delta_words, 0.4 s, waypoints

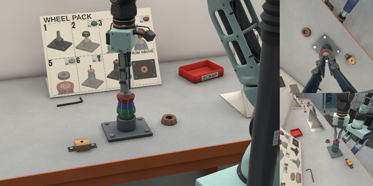R -48 573 1274, 0 100 1, -22 1 -98, 11. Camera 734, 0 43 90, 100 1 0

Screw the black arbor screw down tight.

R right 1 cw 1 open 14
